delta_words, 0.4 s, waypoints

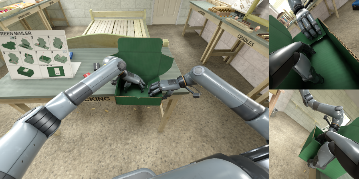R 128 490 387, -39 92 1, -92 -39 1, 57, tips 17 16 123, 27 89 125, 6 89 124, -16 88 121. L -3 508 449, 1 100 1, -99 1 -12, 80, tips 17 3 123, 28 -94 125, 6 -94 124, -17 -95 121. Base. Head -15 48. Camera 1305, 0 74 67, 100 0 0

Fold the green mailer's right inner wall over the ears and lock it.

R right 3 down 6 away 2 tipright 6 close 10t500505500i500494500m500495500r500499500 L left 3 down 15 tipnear 1 close 2t501498500i500501501m500499501r500500500 B500500500
